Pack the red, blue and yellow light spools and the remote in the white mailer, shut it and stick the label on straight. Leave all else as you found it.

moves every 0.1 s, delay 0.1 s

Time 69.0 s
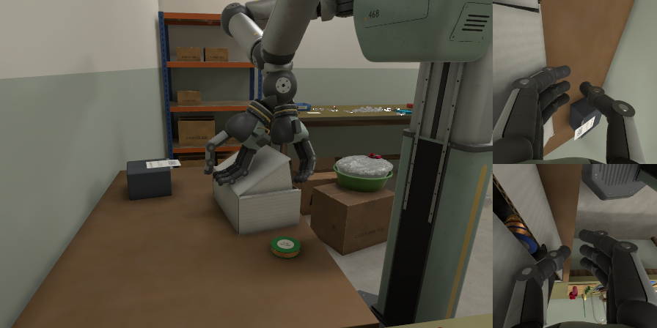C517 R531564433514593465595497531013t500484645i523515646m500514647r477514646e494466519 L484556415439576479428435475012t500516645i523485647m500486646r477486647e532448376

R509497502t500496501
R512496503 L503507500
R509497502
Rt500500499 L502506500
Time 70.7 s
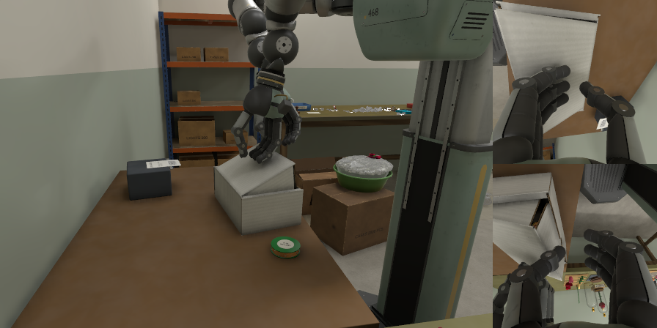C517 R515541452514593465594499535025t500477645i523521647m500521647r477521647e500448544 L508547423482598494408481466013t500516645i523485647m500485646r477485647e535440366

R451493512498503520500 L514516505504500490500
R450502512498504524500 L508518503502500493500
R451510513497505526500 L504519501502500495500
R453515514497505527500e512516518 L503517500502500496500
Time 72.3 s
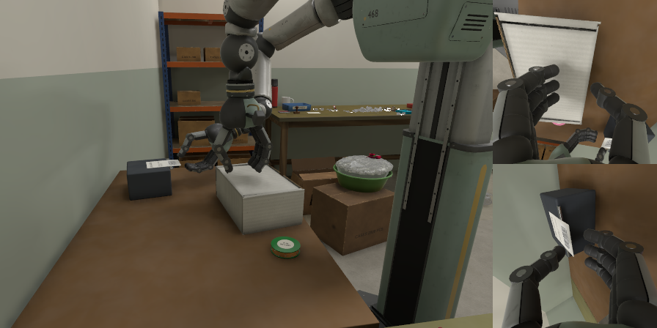C517 R458562467421546460545588512025t500477645i523521647m500521647r477521647e516483557 L494550414504600502406505465049t500534645i523467646m500467646r477467647e535443365

L463492478502500496500t500512500i500488500m500488500r500488500
L471493482501500497500t500512500i500488500m500488500r500488500
L482495488t500513500i500488500m500488500r500488500
L492497493500500500500t500513500i500488500m500489500r500488500
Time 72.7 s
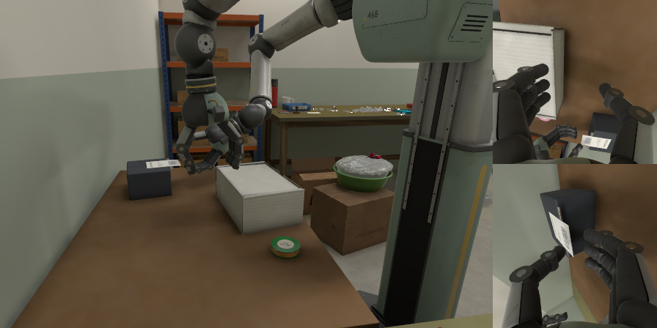C517 R458563467421546460546588512025t500477645i523521647m500521647r477521647e516483557 L480548406510599504407510465081t500550645i523451647m500451647r477451647e533444371

L499498498t500512500i500489500m500489500r500489500
hold
L501499500500500500500
hold
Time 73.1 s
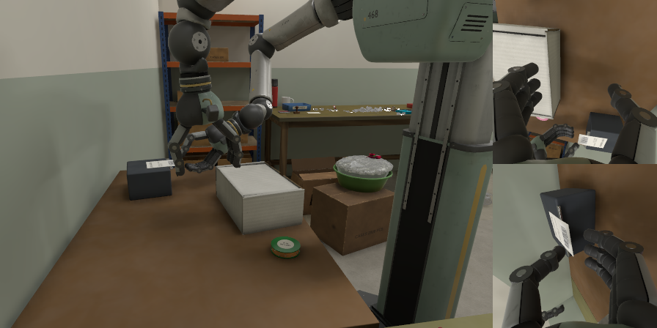C517 R458562467421546460546588512025t500477645i523521647m500521647r477521647e516483557 L480547406510599504407510465098t500558645i523442647m500442647r477442647e533444371

hold
R494500499500496501500
R487500499500493500500t500502500i500498500m500498500r500498500
R486500498500495500500i500499500m500499500r500499500
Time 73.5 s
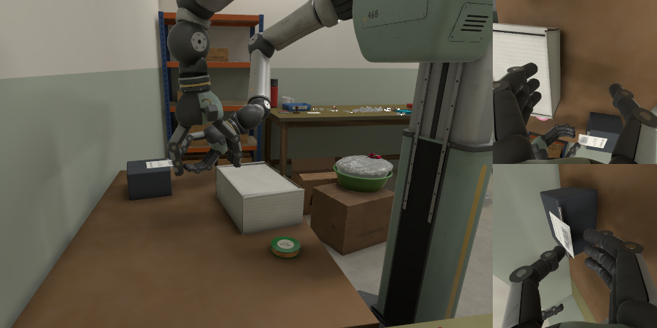C517 R455563466423546456545588514025t500478645i523521647m500521647r477521647e516482558 L480547406510599504407510465099t500559645i523442647m500442647r477442647e533444371

R489499497500498500500t500505498i500498499m500497499r500498499
R495499497t500502500i500498500m500498500r500498500
R499498498t500502500i500499500m500498500r500499500
Rt500499501 L502499499
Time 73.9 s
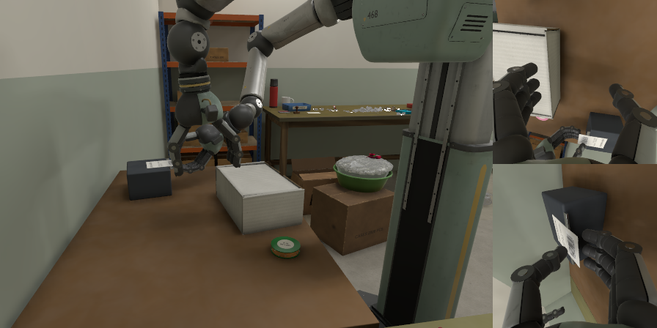C517 R452563466424546454544588515019t500481645i523519646m500518647r477519646e515481557 L480547406510599504407510465099t500559645i523442647m500442647r477442647e533444371

Rt500501500
Rt500504499i500498500m500498500r500498500
Rt500503500m500497500
Rt500504500i500496500m500495500r500496500
Rt500504500i500496500m500495500r500496500
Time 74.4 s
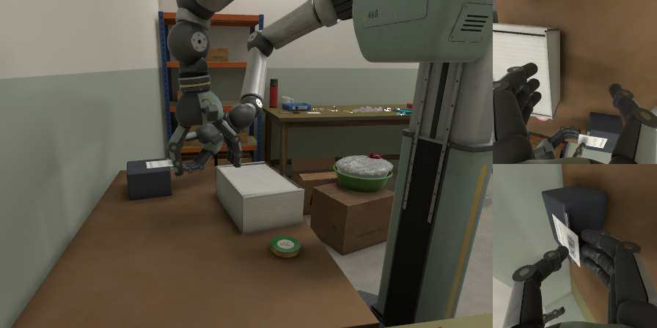C517 R452563466424546454544588515014t500483644i523517646m500515647r477517646e515481557 L480547406510599504407510465099t500559645i523442647m500442647r477442647e533444371

Rt500504500i500496500m500495500r500496500
Rt500504500i500496500m500495500r500496500
Rt500504500i500496500m500495500r500496500
Rt500504500i500496500m500495500r500496500
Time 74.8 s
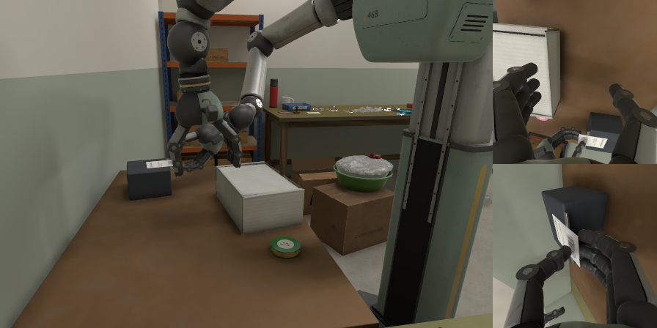C517 R452563466424546454544588515005t500487644i523512646m500510647r477513646e515481557 L480547406510599504407510465099t500559645i523442647m500442647r477442647e533444371

Rt500504500i500496500m500495500r500496500
Rt500504500i500496500r500496500
Rt500499500i500495500r500496500
Rr500495500
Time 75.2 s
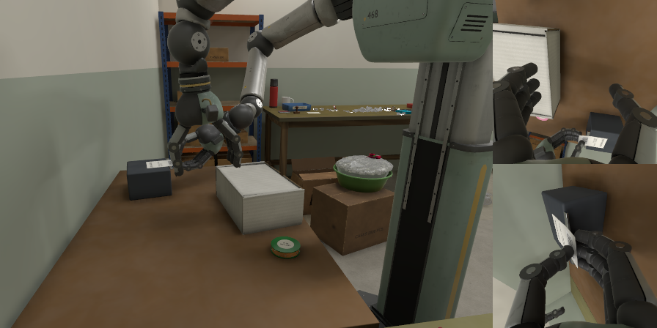C517 R452563466424546454544588515000t500490645i523507646m500507648r477508646e515481557 L480547406510599504407510465099t500559645i523442647m500442647r477442647e533444371

Rt500503499i500500499m500497499r500500499
Rt500508497i500500499m500496498r500499499
Ri500500499
R501498500m500495498
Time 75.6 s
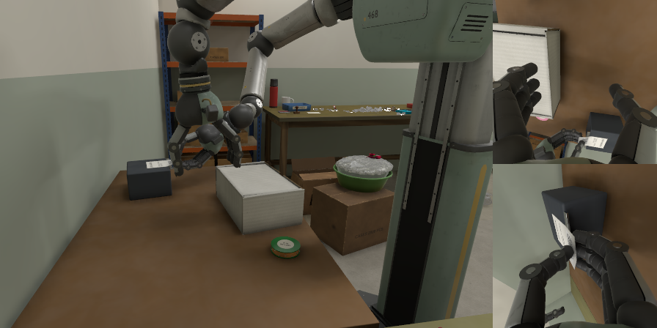C517 R452563466424546454544588515000t500491645i523506646m500506647r477506646e515481557 L480547406510599504407510465099t500559645i523442647m500442647r477442647e533444371

R505492501501500499500
R508485502501500498500t500505498
R513481504502500496500i500499500m500493497
R515479505502500495500
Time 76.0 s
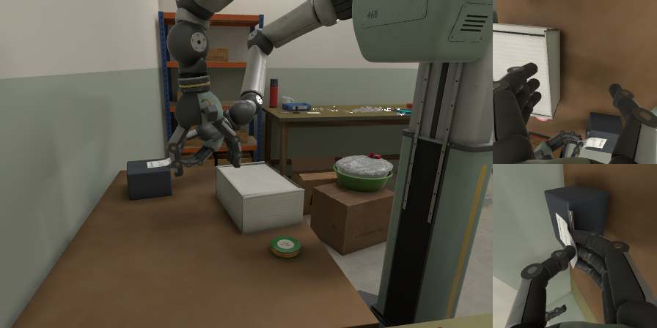C517 R455558467425549455547587516000t500493644i523505645m500507648r477505646e516477561 L480547406510599504407511465099t500559645i523442647m500442647r477442647e533444371

R520476502503500492500
R525474498503499491500m500493497
R531475488503499491500e498481504
R536478478503499492500
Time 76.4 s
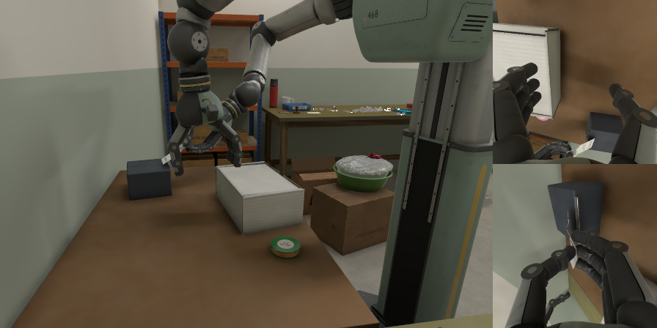C517 R463549467431559457556580520000t500493644i523505645m500507648r477505646e519468567 L480547406510599504407510465099t500559645i523442647m500442647r477442647e533444371

R538483471503499494500
R539488468502500495500
R538492466501500496500
R539494465501499497500
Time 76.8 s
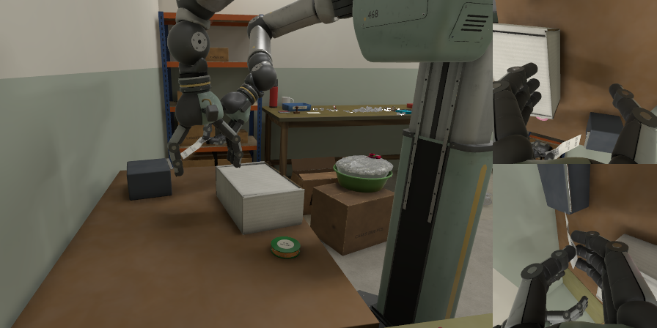C517 R480543454437566458563574522000t500493644i523505645m500507648r477505646e512470559 L480547406510599504407510465099t500559645i523442647m500442647r477442647e533444371

R540497465501499498500e477515459
R538500467501500498500e483527456
R533501472e494539461
R527501478e508550470
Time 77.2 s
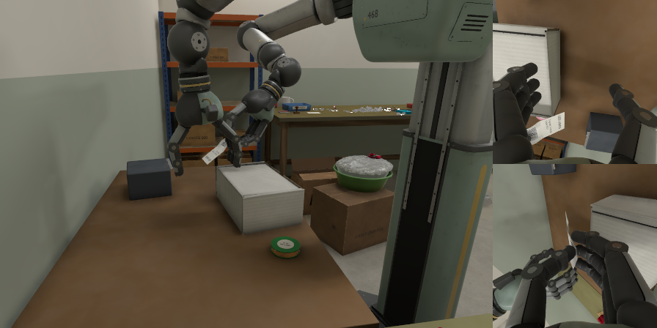C517 R497543438440569459566572524000t500493644i523505645m500507648r477505646e505481541 L480547406510599504407510465099t500559645i523442647m500442647r477442647e533444371

R523501481e522562475
R521502483e535567478
R519501484501500499500e539559484
R513500489t500503499m500492496e527536490
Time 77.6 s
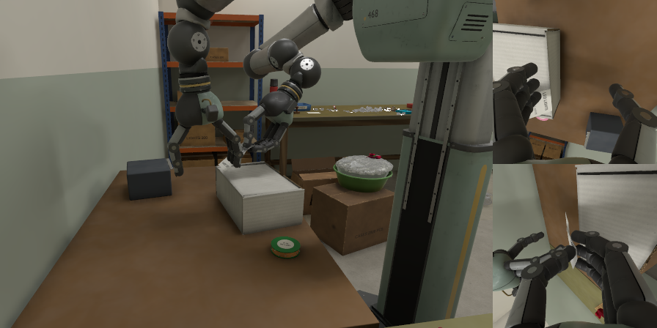C517 R505544431441569459566571524000t500493644i523505645m500507648r477505646e519508532 L480547406510599504407510466099t500559645i523442647m500442647r477442647e533444371

R507499495e509513495
R502499499e499501498
Re497498499
Re497498499
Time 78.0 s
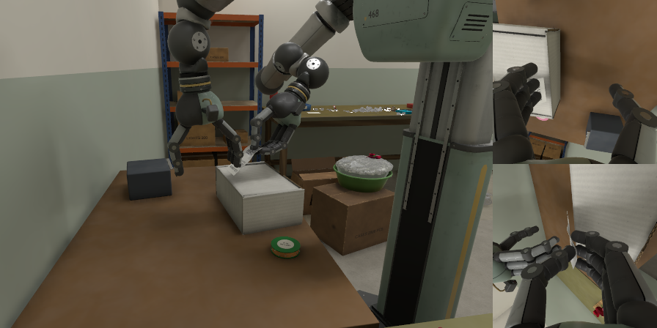C517 R507544429441570459566571525000t500492644i523505645m500506647r477505646e522511531 L480547406510599504407510465099t500559645i523442647m500442647r477442647e533444371

Re498499499
Re498499500
Re498499500
Re498499500
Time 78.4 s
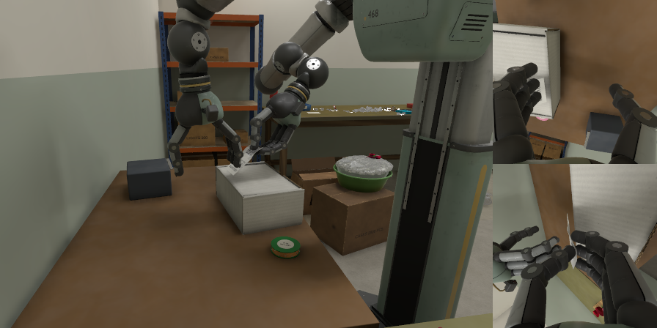C517 R507544429441570459566571525000t500492644i523505645m500506647r477505646e522511531 L480547406510599504407510466099t500559645i523442647m500442647r477442647e533444371

Re498499499
Lt500499500i500501500m500501500r500501500
R504503499 L503502504500500499500t500503500i500497500m500498500r500497500
R508510501 L504506511501500498500t500507500i500494500m500494500r500494500
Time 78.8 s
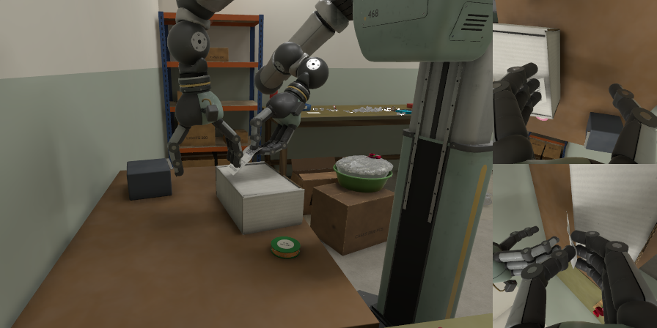C517 R508545429441570459566571525000t500492644i523504645m500506647r477505646e520509530 L480548407510599504407511465099t500559645i523442647m500442647r477442647e533444372

R508515503501500498500 L506509516502500496500t500508500i500493500m500492500r500493500
R508517504502500495500 L506511519502500495500i500495500
R510517504502500493500 L507512520502500495500
R510515503503500493500 L509513519501500496500
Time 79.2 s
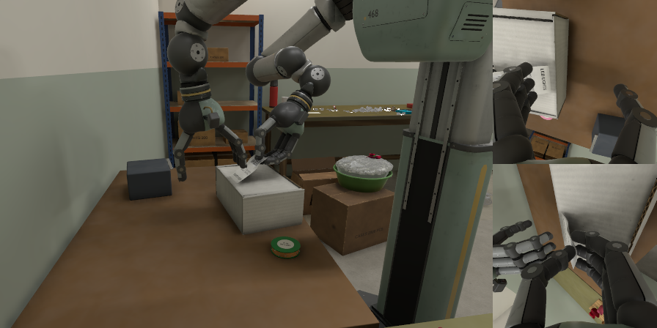C517 R511553431446575461571565526000t500492644i523504645m500506647r477505646e514504529 L483553416518598507408519466114t500567645i523435647m500434647r477435647e531449379

R507511502502500494500 L512514514501500496500
R504505501501500497500 L515516509502500495500
R500499499 L513518504
L510519503501500498500
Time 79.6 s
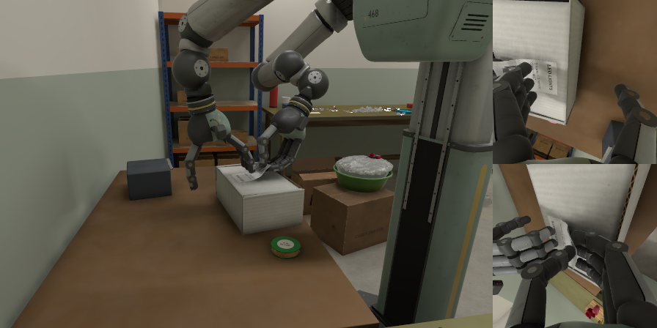C517 R513555431449577462574562527000t500492644i523504645m500506647r477505646e519509530 L488560419523597508409525466115t500567645i523435647m500434647r477435647e530455383

L507516501
Rt500502499 L505512501
Rt500501500m500495498 L502508500m500502500
Rt500501500m500499500 Li500504501m500504501
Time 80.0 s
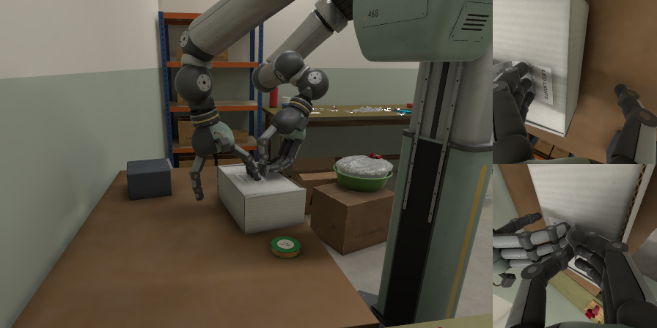C517 R513555431449577462574562527000t500492645i523504645m500508648r477505646e519509530 L489564420526596510410528466119t500567645i523431645m500431645r477431646e530458385

Rt500500499i500501500r500501500 L502506500i500505501m500505501r500504501
Rt500499499m500499499 Li500506502m500506502r500505501
Ri500502500m500499499r500502500 Li500507502m500507502
Rt500498500i500503500m500500498r500503500 Lm500507502r500506502
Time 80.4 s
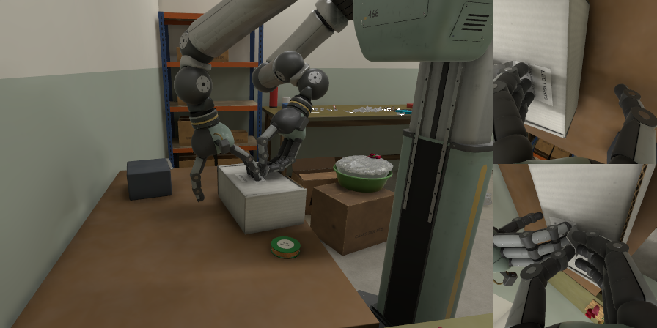C517 R513555431449577462574562527001t500491644i523506645m500510649r477507646e519509530 L489565420526596510410528467118t500567645i523431645m500431645r477432645e530459386

Rt500494500i500506500m500504498r500506500 Li500508502m500508502
Rt500494501i500507501m500506497r500507501 Lr500506502
Rt500494501i500506501m500505497 Li500508502m500508502r500507502
Ri500504501 Li500509503m500509503
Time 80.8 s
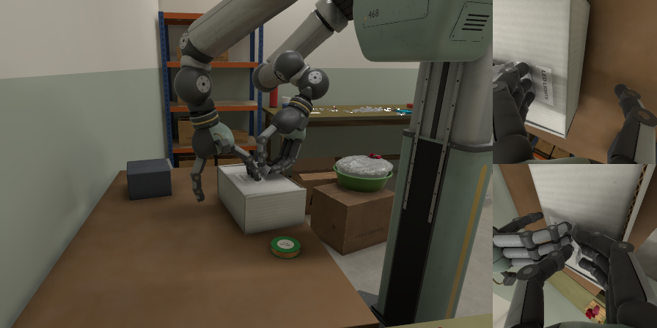C517 R512555431449577462574562527014t500486644i523512646m500518647r477513646e519509530 L489565420527596510410529467117t500567645i523432645m500432646r477433646e530459386

Ri500503501m500499498 Lr500507503
Rm500497498r500501500 Li500509503m500509503
Rm500496498r500501500 L500505499i500509503m500509503r500507503
Rm500496498 L500505499i500510503m500509503
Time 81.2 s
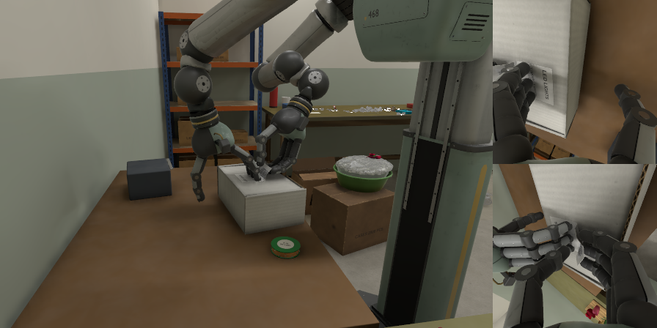C517 R513555431449577462574562527016t500484645i523515647m500518646r477514646e519509530 L490564420527596510410529467116t500567645i523433646m500433646r477433647e530459386

Rm500495498 Lm500510503r500508502
Rm500495499 Lm500510502
hold
R502497498499499501500m500496499 Li500510502m500510502r500507501
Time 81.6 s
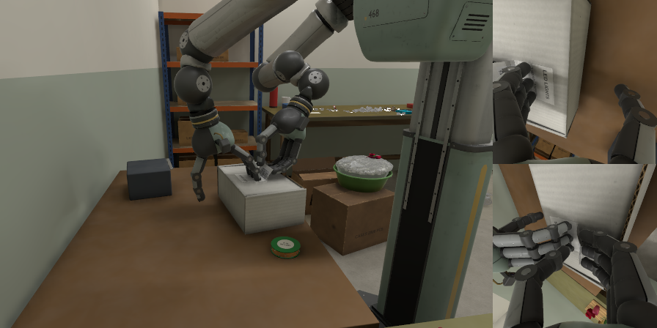C517 R513555431449577462574562527014t500484645i523515647m500516646r477515646e519509530 L490564420527596510410529467115t500567645i523434647m500434647r477434647e530459386

R502496498498499504500 Lr500507501
R502494499498500506500m500496499
R503493500498500506500e476469489
R503493501498500506500e479472488
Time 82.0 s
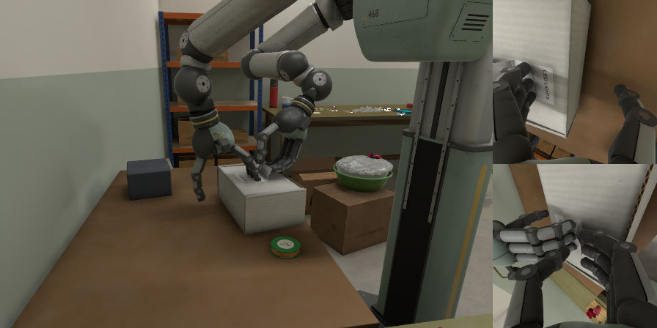C517 R513553431444572460569568526016t500484645i523515647m500518648r477515646e507495526 L490564420527596510410529467115t500567645i523434646m500434647r477434646e530459386

R502491501498500505500m500493497e485479489 Li500510502m500510502
R503491501499500503500e497496499
R504489501499500501500m500492497e508510511 Li500511503
R509490500500500498500m500499500e523528523
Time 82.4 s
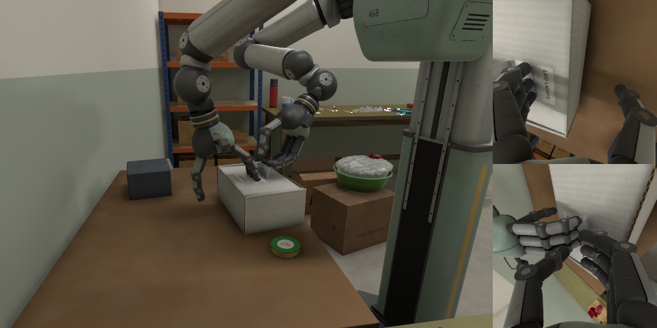C517 R514549431440569459565572524011t500484645i523515647m500513646r477515646e505492525 L490564420527596510410529467114t500567645i523435647m500435647r477435646e530459386

R509491500501500495500e539542533
R510494506501500494500e539534534 Lr500506502
R516497509499498494500m500501500e523512525 Li500510502
R519499506497496494500e504496514
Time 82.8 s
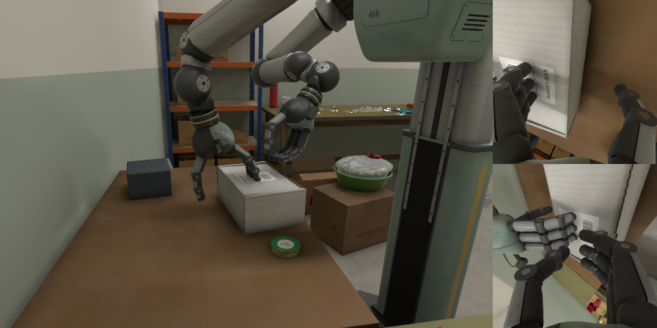C517 R519548434447574458571566525012t500484645i523515647m500514647r477515646e520506538 L490564420527596510410529467114t500567645i523435647m500435647r477436647e530459386

R515504503498497495500e489486504 Li500509502r500505502
R511508501498497495500e476475494 Lm500508502
R511508499498497495500e466464485
R511509501499498495500e461454479 Lr500505501
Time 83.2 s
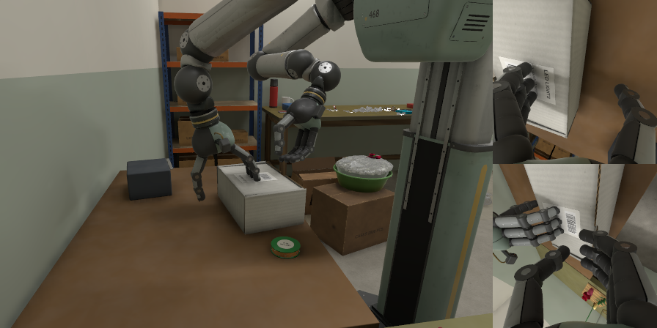C517 R525550434455576453575561526013t500484645i523515647m500515646r477515646e510495536 L490564420527596510410529467114t500567645i523435647m500435647r477435647e530459386

R512511502499498495500e460445472 Lm500508502
R511513504499497495500e466444469 Li500509502
R509514505499497495500e478456474 Lm500508502
R509513505499498494500e488472483
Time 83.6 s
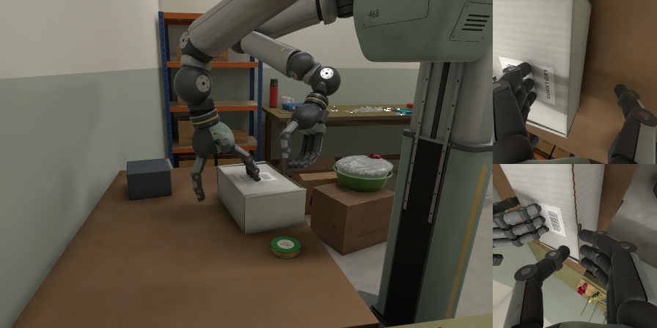C517 R529555435461577450578557527013t500484645i523515647m500515646r477515646e496473522 L490564420527596510410529467114t500567645i523435647m500435647r477435647e530459386

R510513505499498494500e496489494 Lr500505501
R513514504498497494500e502504507 Li500509502
R511511503498497495500e505510512
R505505502e503505508 Lr500504501
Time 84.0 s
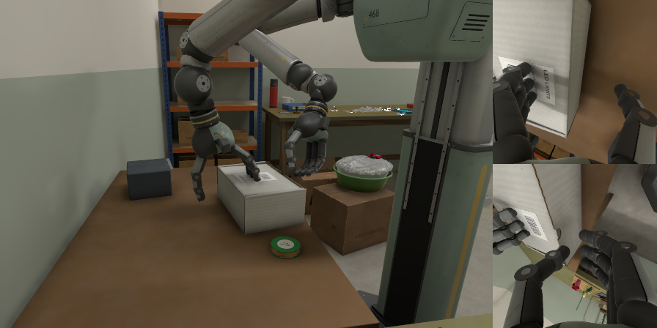C517 R534560437470579447581551529013t500484645i523515647m500515646r477515646e496472523 L490564420527596510410529467114t500567645i523435647m500435647r477435647e530459386

Lm500507502
hold
hold
R500510499e504511505 L498496498498499506500
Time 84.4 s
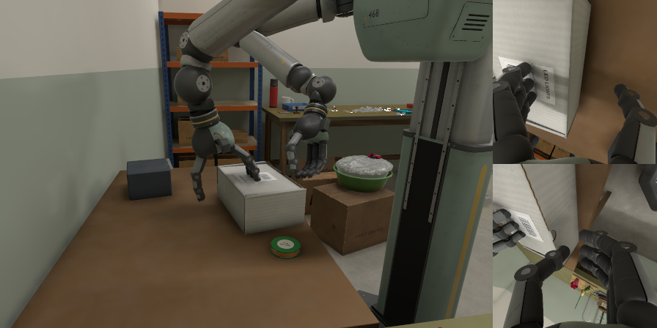C517 R534561436470579446581550529013t500484645i523515647m500515646r477515646e496473523 L490564420527596510410528467114t500567645i523435647m500435647r477435646e530459386

R499521499e509522510 L496487497497499509500i500509502
R497523498e510522512 L491488495497500510500
R495519497e509516511 L489494495497500509500i500501500m500499500r500498500
R497511498e506510508 L493501497497500507500i500494499m500495499r500497500
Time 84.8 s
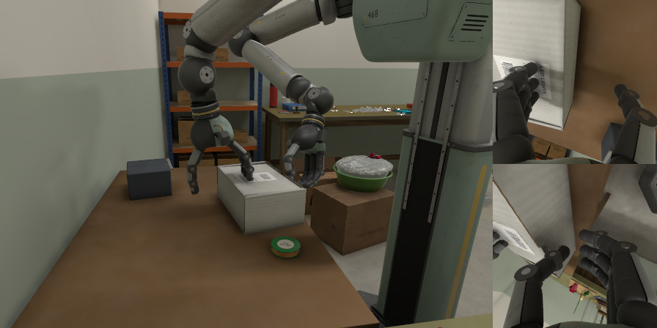C517 R531570436470579447581550529013t500484645i523515647m500515646r477515646e500482527 L485561418515599506408516465110t500567645i523441648m500440648r477437647e531454380

Re502503504 L497504499498500505500i500493498m500494498r500497499
R501500500 L500504499i500495499r500498499
L503504500500500502500i500496499m500498499
L508503501499500503500m500498500
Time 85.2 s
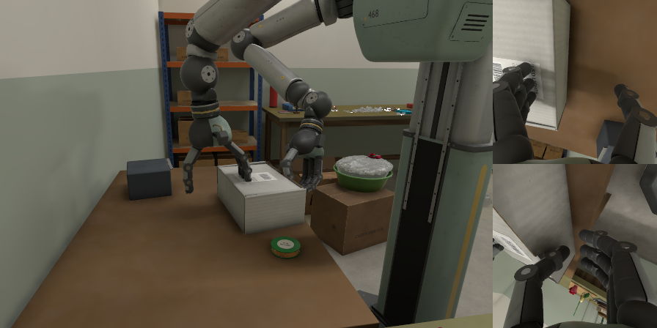C517 R531571436470579447581550529013t500484645i523515647m500515646r477515646e501483528 L485561418512599505407513465115t500567645i523434646m500434646r477434646e531454380

L513501503498500505500m500499500
L516500504498500506500
L516500505498500506500
L516500505497500506500i500501501m500501501r500501501
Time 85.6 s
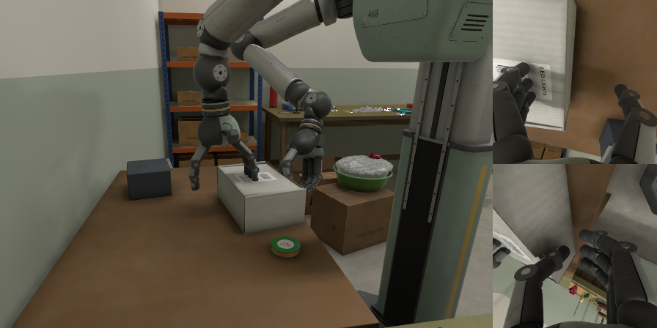C517 R531571436470579447581550529013t500484645i523515647m500515646r477515646e501483528 L489560420506600503407507465116t500567645i523433646m500433646r477434646e532452374

L516500505497500506500
L516501505498500506500
L516501505498500505500m500502500
L516501504498500505500i500501500
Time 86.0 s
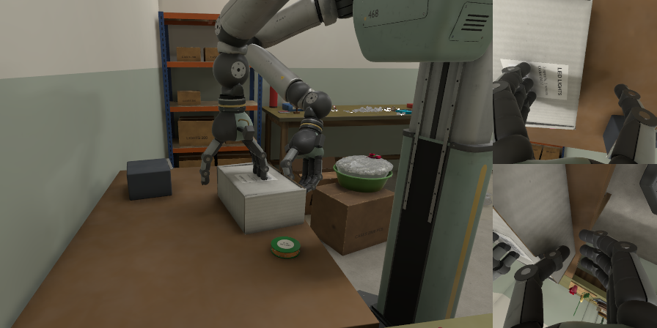C517 R531571436470579447581550529013t500484645i523515647m500515646r477515646e501482528 L495559422500600500407500464115t500567645i523434647m500434647r477435647e533451371

L516501504498500505500m500501500
L516502504i500501500
L515503504
L510503502m500499500
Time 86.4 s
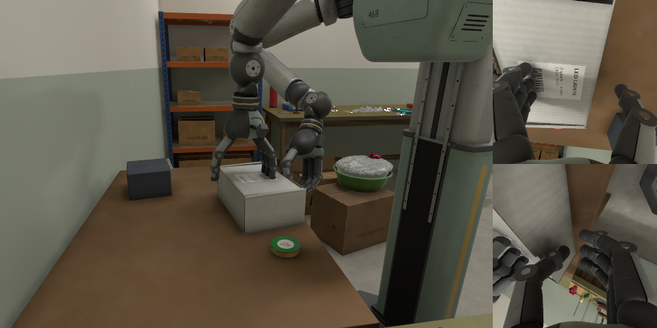C517 R531571436470579447581550529013t500484645i523515647m500515646r477515646e501483528 L500559424496600499407496464114t500567645i523435647m500435647r477435647e533450369

L505503500
hold
hold
R506498506500500499500t500496500i500504500m500504500r500504500e505503511 L504493497t500502500i500495501m500497500r500497500
R509497515t500493500i500507500m500507500r500507500e512508525 L505482493
